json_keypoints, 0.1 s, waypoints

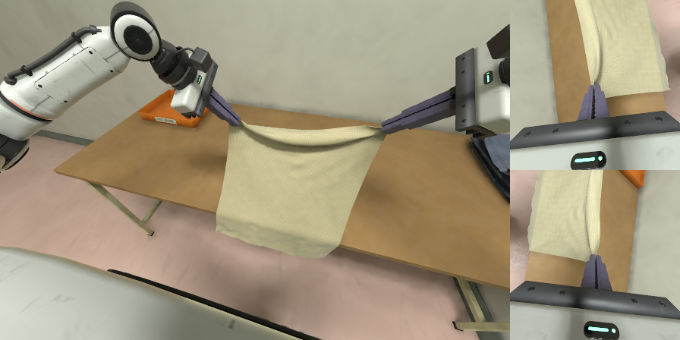R 541 -186 1126, 46 37 -81, 87 0 50, 2. L 541 186 1082, 46 -38 -80, -87 0 -50, 3. Base. Head 15 48. Camera 148 21 1343, 64 17 -74, 26 -97 0
{"right": {"points": [485.7, -229.9, 1222.8, 531.5, -186.1, 1120.3, 550.6, -186.1, 1131.2]}, "left": {"points": [486.0, 231.3, 1178.3, 531.0, 186.0, 1076.0, 551.2, 186.0, 1087.5]}, "base": [0.0, 0.0, 0.000], "head": [0.262, 0.837]}

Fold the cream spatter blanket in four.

{"right": {"points": [483.9, -231.8, 1223.4, 528.9, -187.1, 1120.9, 549.3, -187.1, 1132.5]}, "left": {"points": [482.7, 230.6, 1179.2, 530.7, 186.0, 1078.1, 547.9, 186.0, 1088.3]}, "base": [7.3, 0.1, -0.001], "head": [0.260, 0.836]}
